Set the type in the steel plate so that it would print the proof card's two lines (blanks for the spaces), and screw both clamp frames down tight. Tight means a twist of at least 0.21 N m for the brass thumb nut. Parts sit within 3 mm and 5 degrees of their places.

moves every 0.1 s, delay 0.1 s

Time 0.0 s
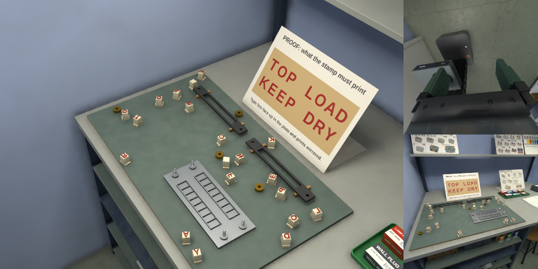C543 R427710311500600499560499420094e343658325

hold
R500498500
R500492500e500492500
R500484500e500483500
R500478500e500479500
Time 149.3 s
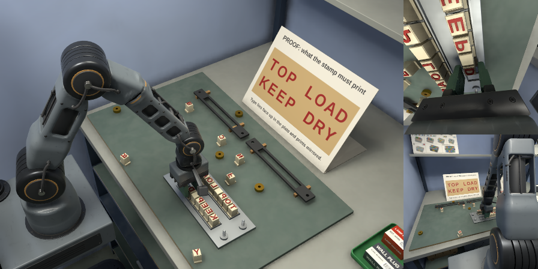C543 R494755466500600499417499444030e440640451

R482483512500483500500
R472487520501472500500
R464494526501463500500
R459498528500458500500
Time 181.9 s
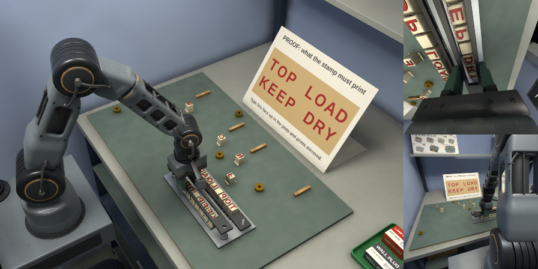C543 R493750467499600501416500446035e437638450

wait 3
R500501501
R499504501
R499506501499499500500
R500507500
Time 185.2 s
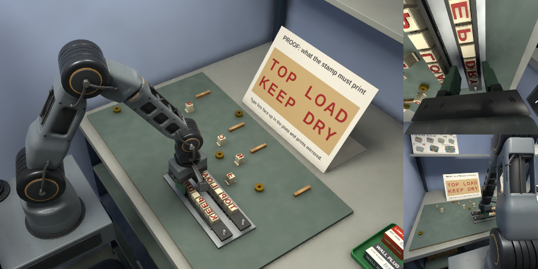C543 R494752469500600500422500437045e439639451

R511493518500465500500
R514499522500458500500
R515500524500454500500
R515500524500453500500
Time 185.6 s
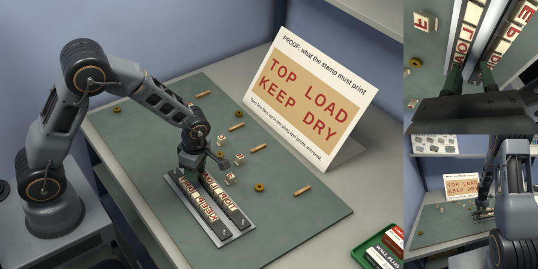C543 R500750478500600500472500404038e442642455

R515500524501453500500
R515500524501454500500
R516500525501453499500
R516500524500453499500
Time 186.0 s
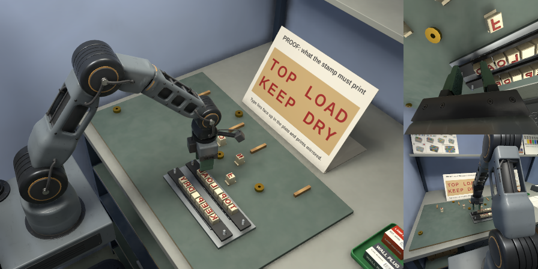C543 R507750489500600500543500409038e447646461

R515500524500453499500
R515500524501453499500
R514501524501454500500
R513503521500459500500
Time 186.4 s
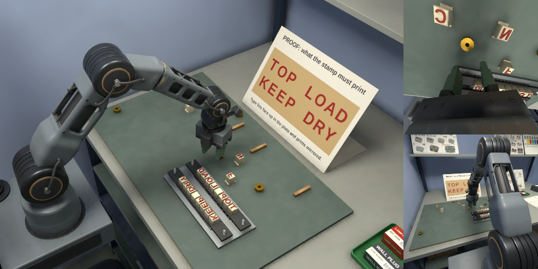C543 R513751499500600500592501460038e451652466

R511505517500466499500
R507504511500479499500
R504502505500490499500
R501500501500496500500
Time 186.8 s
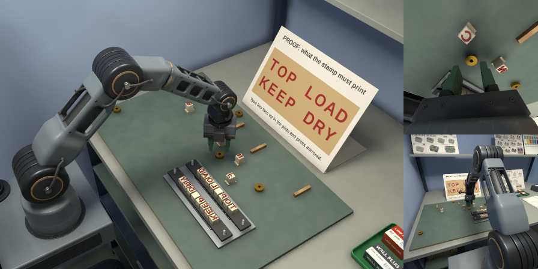C543 R517752505500600500600500494038e454656469

hold
R500500500
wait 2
R500501500
R501503500501499500500
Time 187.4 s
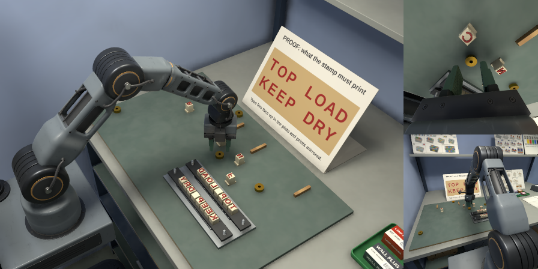C543 R517752505500600500600500495038e454656469

R501509500
R501514500500499500500
R500517500
R500517500
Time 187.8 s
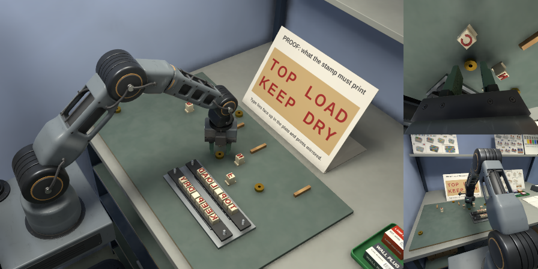C543 R517758505500600500600500497038e456659470

R500513500
R500509500
hold
R500501500
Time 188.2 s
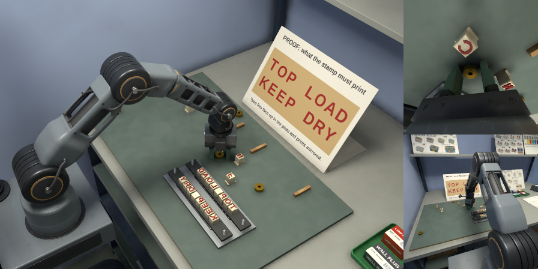C543 R517762505500600500600500497038e458661471

R500500500500500500462
hold
hold
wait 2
R500501500
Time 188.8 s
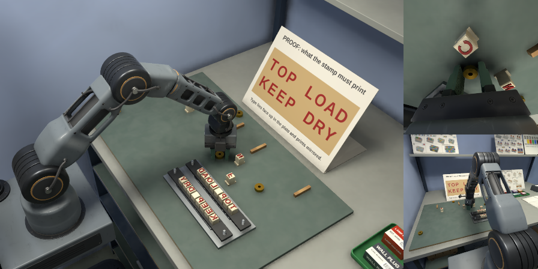C543 R517762505500600500600500497028e458661471

hold
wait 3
R500495500
R499488499500498500500
R496477497500491500500
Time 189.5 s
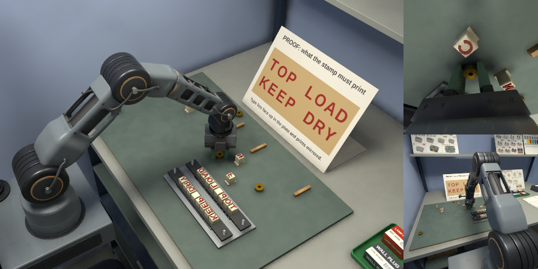C543 R517761505500600500600500497027e457659471

R493469495500482500500
R488475493500470500500
R485485491500461499500
R483494489500456500500
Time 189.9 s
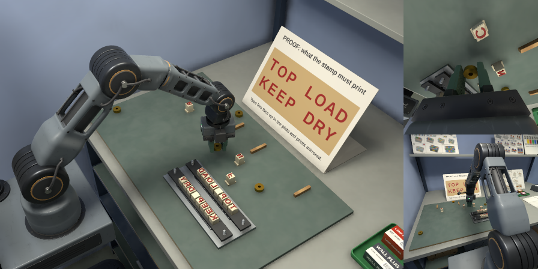C543 R513750502500600500595500532027e450651467

R482498488500453500500
R482500488500452500500
R482500488500453500500
R482500488500453500500
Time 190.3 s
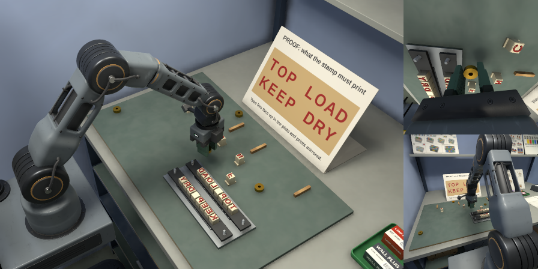C543 R505749497500600500551500586027e445646464

R483500489500454500500
R484500490500459500500
R487500492500466500500
R492500494500478500500
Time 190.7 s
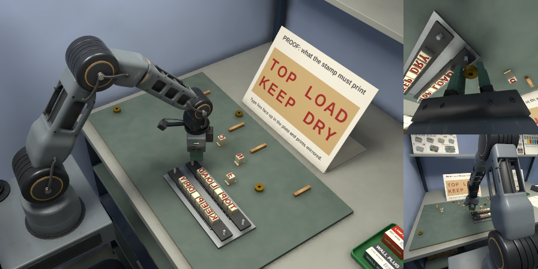C543 R498749493499600500487500599027e441643461

R496500497500489500500
R499500499500496500500
R500500500
hold
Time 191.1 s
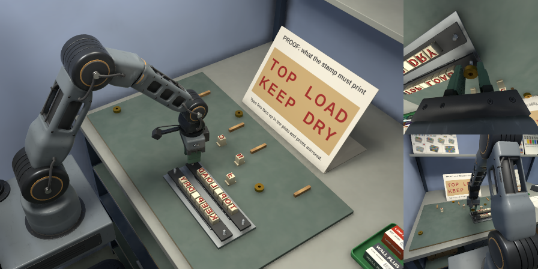C543 R496749492500600500472500596027e440642461

R500500500500500500500
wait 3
R500501500
R500502501
R500505501
R500508500
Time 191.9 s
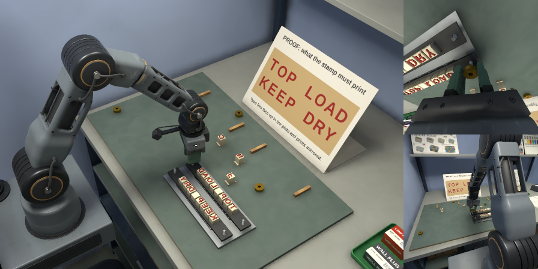C543 R496750492500600500472500596027e441643461

R500509500
R501507500
R501505500
R500503500
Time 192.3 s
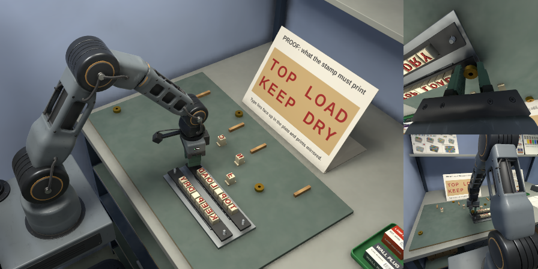C543 R496754492499600500472500596027e443644462

R500503500
hold
hold
R501501500500521500500
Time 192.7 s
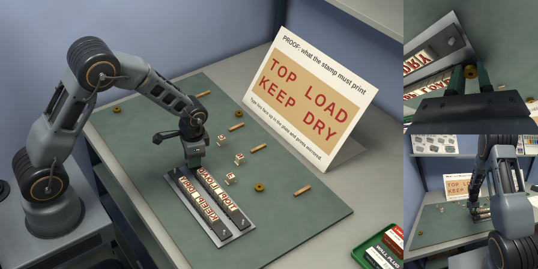C543 R496755492499600500472500596027e443644462

R501501500500543500500
R501501500500550500500
R501501500500551500500
R501501500500551500500
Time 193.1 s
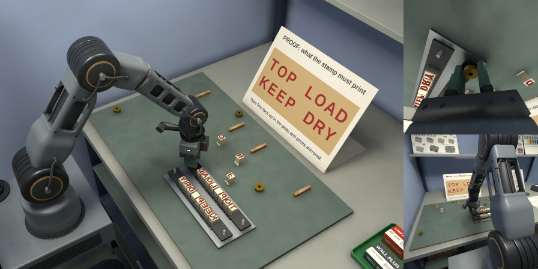C543 R496755492500600500540500591027e443644462

R501501500500552501500
R501501500500551501500
R501501500500551500500
R501501500500551500500
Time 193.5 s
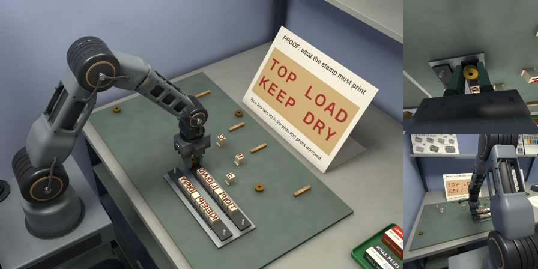C543 R496755492500600501593500537027e443644462

R501501500500552501500
R501501500500552500500
R501501500500551500500
R501501500500551501500
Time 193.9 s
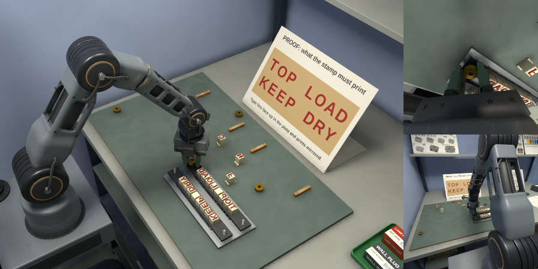C543 R496755492501600501592500461027e443644462

R501501500500551500500
R501501500500551500500
R501501500501551500500
R501501500501552500500
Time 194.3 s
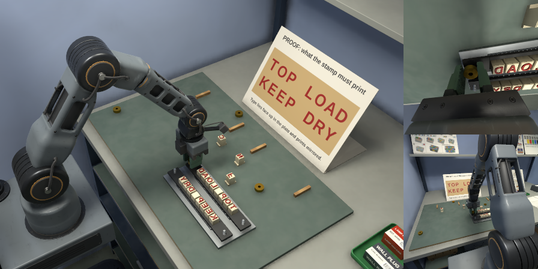C543 R496755492501600500538500408027e443644462

R501501500500552501500
R501500500500551501500
R501500500501551500500
R501500500500551500500
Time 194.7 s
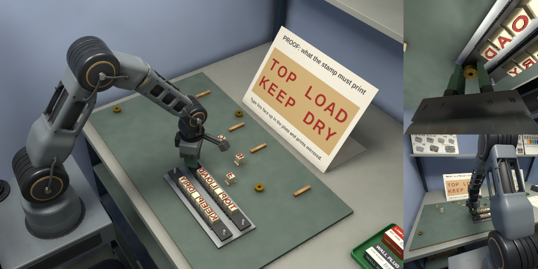C543 R496755492501600500462500408027e443644462

R501500500500551500500
R501500500500551500500
R500500500500551500500
R500500500500551500500
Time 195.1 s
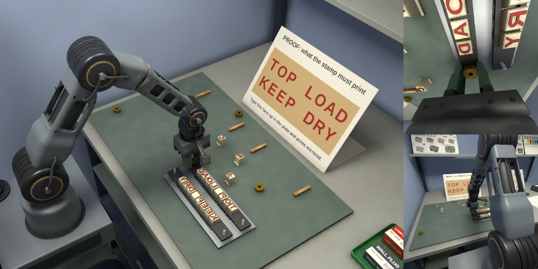C543 R496755492501600499408500461027e443644462

R500500500500551500500
R500500500500551500500
R500500500501551501500
R500500500501550501500
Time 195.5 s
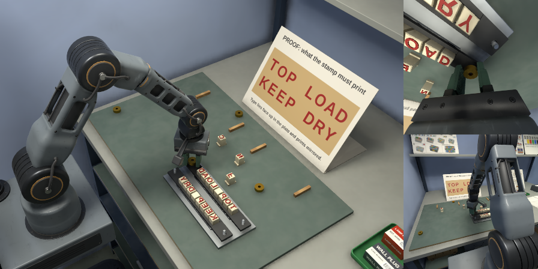C543 R496755492500600500407500537027e443644462

R501500500500547501500
R501500500500529501500
R500500500500510500500
hold
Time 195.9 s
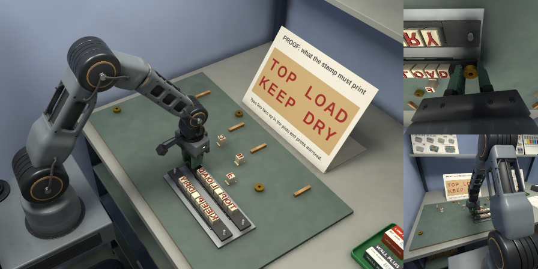C543 R496755492500600500433500574027e443644462

hold
R500500500500500500510
R500500500500500500507
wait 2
R500500500500496500500
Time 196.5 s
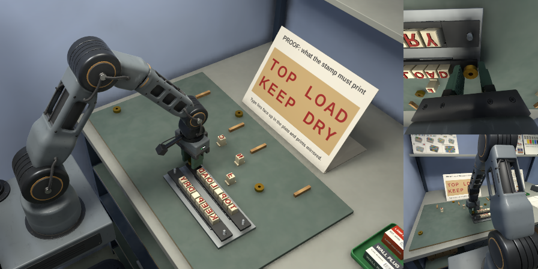C543 R496755492500600500433500574037e443644462

R500500500500477500500
R501500500500457500500
R501500500500449499500
R500500500501447499500
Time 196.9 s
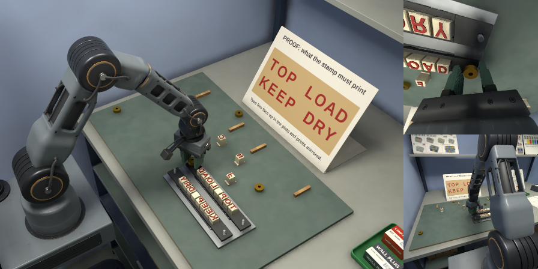C543 R496755492500600499408500538034e443644463

R499500500501446500500
R500500499500446500500
R501500500500446500500
R500500500500447500500
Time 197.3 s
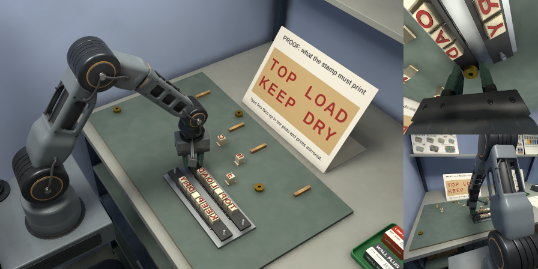C543 R496755492500600500409500458034e443644462

R500500500500447499500
R500500500500446499500
R500500500500446500500
R500500500500447500500
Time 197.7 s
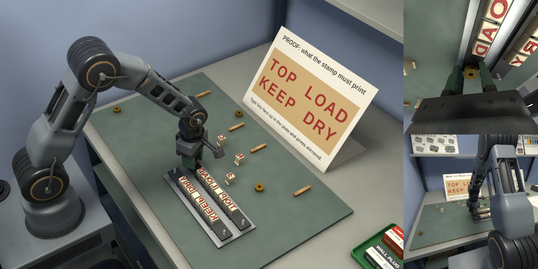C543 R496755492500600500469500405034e443644462

R500500500500446500500
R500500500500446499500
R500500500500447499500
R500500500500446500500
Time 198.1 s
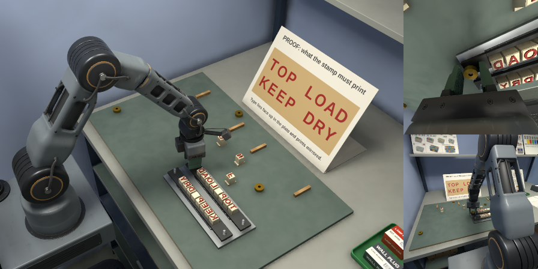C543 R496755492501600500548500412034e443644462

R500500500500446500500
R500500500500447499500
R500500500500447499500
R500500500500446500500
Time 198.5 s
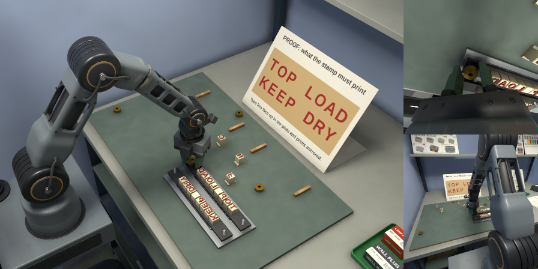C543 R496755492501600500597500476034e443644462

R500500500500446500500
R500500500500447499500
R500500500500446499500
R500500500500446500500
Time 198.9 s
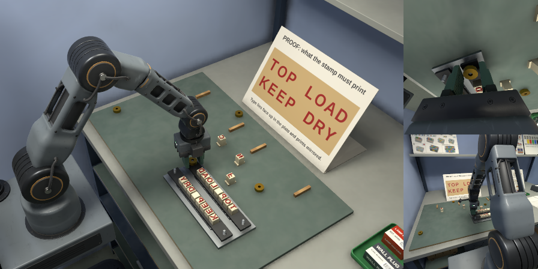C543 R496755492500600500584499555034e443644462

R500500499500447500500
R500500499500447499500
R500500500500446499500
R500500501500450500480
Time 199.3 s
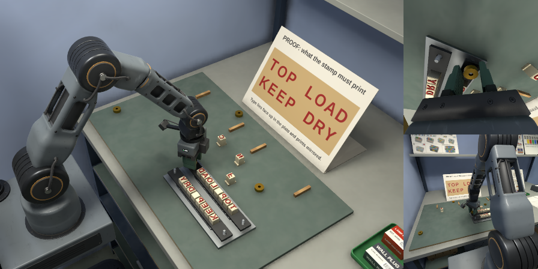C543 R496755492500600500517500599034e443644462

R500500500500470500500
R500500500500489500500
hold
hold
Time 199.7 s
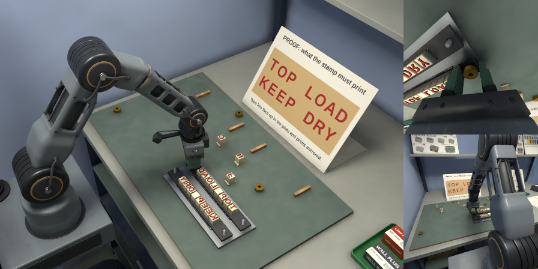C543 R496755492500600500479500598034e443644462

hold
hold
hold
hold
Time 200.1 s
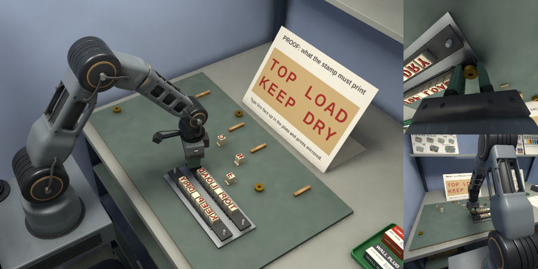C543 R496755492500600500479500598027e443644462

hold
R500499500500504500500
R500499500500523500500
R500499500500543500500
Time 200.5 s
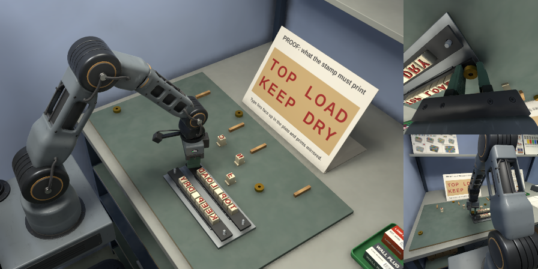C543 R496755492500600500494500600026e443644462

R500499500500552500500
R500500500500553500500
R500499500500554500500
R500499500500554501500
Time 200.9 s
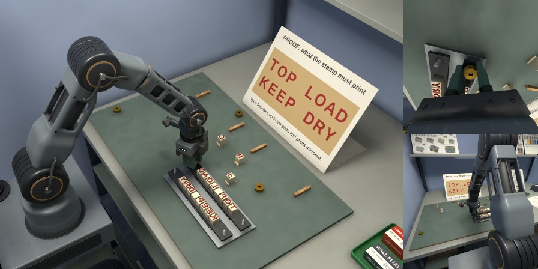C543 R496755492500600500568500573026e443644462

R500499500500553501500
R501499500500554501500
R501499500500554501500
R501499500500554501500
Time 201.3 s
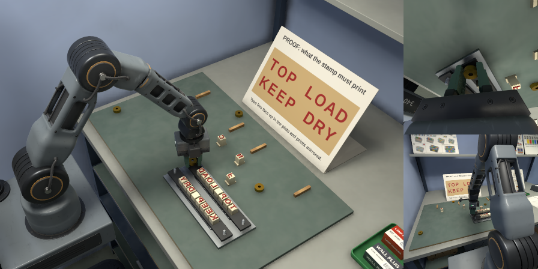C543 R496755492500600500600500500026e443644462

R501499500500554501500
R501499500500553501500
R501499500500553500500
R501499500501554500500
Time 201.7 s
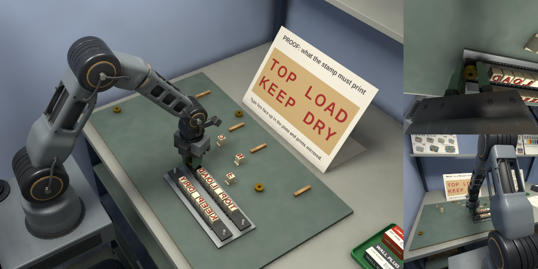C543 R496755492500600500568499427026e443644463

R501499500501554501500
R501499500500554501500
R501499500500554500500
R501499500500554500500
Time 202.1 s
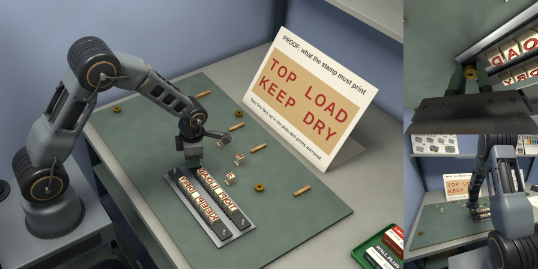C543 R496755492500600500492500400026e443644463

R501499500501553500500
R501499500500554500500
R501499500500554501500
R501499500501554500500
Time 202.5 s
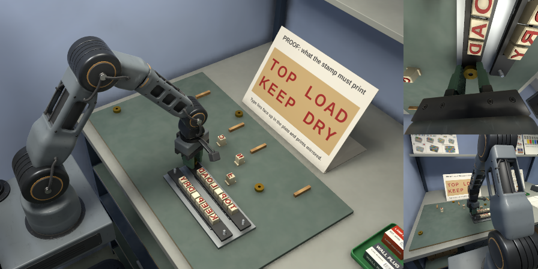C543 R496755492500600500422500438026e443645463

R501499500500554500500
R501499500500554500500
R501499500500554500500
R501499500500553501500
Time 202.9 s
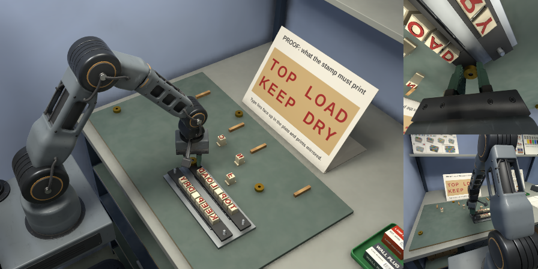C543 R496755492500600500401500515026e443644463

R501499500501554501500
R501499500500550500500
R501499500500531500500
hold
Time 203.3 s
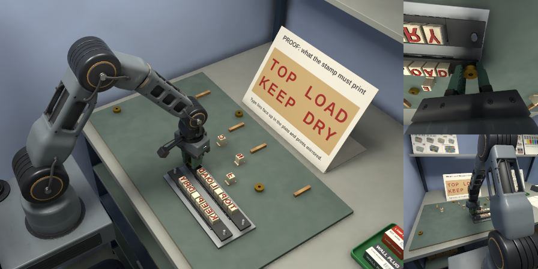C543 R496755492500600500432500573026e443645463

hold
R500499500500500500500
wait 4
R500498500
hold
hold
R500498500500500500510
R500498500500500500509
hold
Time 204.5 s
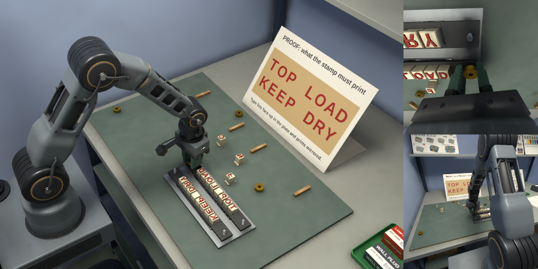C543 R496755492500600500433500574026e443644463

hold
hold
hold
R500500499500488500500
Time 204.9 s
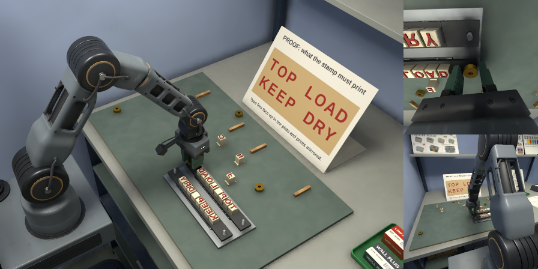C543 R496755492500600500433500574035e443644462

R500500500500467500500
R500500500500454500500
R500501500500450500500
R500501500500449500500
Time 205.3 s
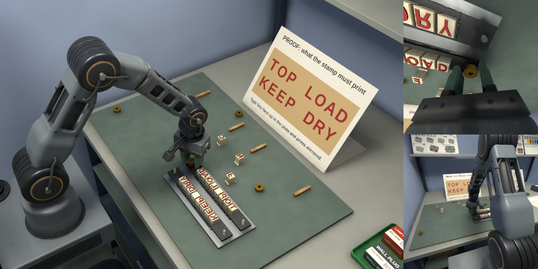C543 R496755492500600500405500531035e443644462

R500500500500448499500
R500500500500449499500
R500500500500449500500
R500500500500449500500
